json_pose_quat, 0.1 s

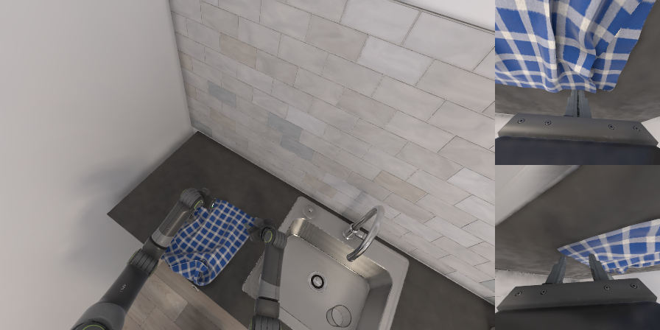R 702 143 201, 28 62 -73, -91 40 0, 43. L 682 362 211, 50 5 -87, -11 99 0, 1. Camera 313 -25 1267, 49 28 -83, 56 -83 6
{"right": {"position": [0.702, 0.143, 0.201], "rotation": [0.309, -0.508, 0.779, 0.200], "gripper": 0.043}, "left": {"position": [0.682, 0.362, 0.211], "rotation": [0.259, -0.054, 0.964, 0.012], "gripper": 0.001}}

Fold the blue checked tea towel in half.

{"right": {"position": [0.704, 0.146, 0.187], "rotation": [0.309, -0.506, 0.780, 0.199]}, "left": {"position": [0.685, 0.358, 0.208], "rotation": [0.258, -0.077, 0.963, 0.018], "gripper": 0.000}}
